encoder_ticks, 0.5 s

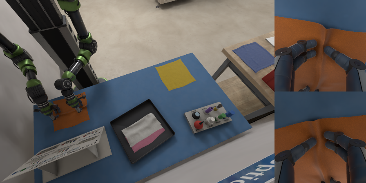R joints -20 -13 110 -16 -61 -154, 429 -123 835, -2 0 -100, -100 5 2, 15, tips 0 -16 143, 12 16 145, -12 17 145. L joints -33 -7 105 -25 -67 -139, 427 42 835, -2 0 -100, 100 8 -2, 14, tips 0 16 143, 12 -15 145, -12 -15 145. Torso joints 688. Base. Camera 899 362 1738, -46 12 -88, 30 95 -3
1820,1903,3298,1861,1350,300,15,0,-16,143,12,16,145,-12,17,145,1670,1965,3241,1767,1286,471,14,0,16,143,12,-15,145,-12,-15,145,688,0,0,2048

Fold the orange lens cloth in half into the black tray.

1820,1903,3296,1861,1350,300,4,0,-11,142,12,11,145,-12,11,145,1670,1965,3239,1769,1286,470,4,0,11,143,12,-11,145,-12,-11,145,688,0,0,2048
